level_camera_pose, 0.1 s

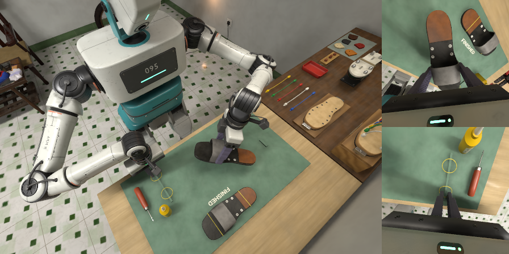R -187 723 239, 0 100 0, -82 0 -58, 12. L 77 646 295, -24 96 -14, -5 -16 -99, 83. Base. Camera 781, -4 85 53, 100 5 0
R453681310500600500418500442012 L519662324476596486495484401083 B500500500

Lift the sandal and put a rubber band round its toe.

L520663326474595485518489402073
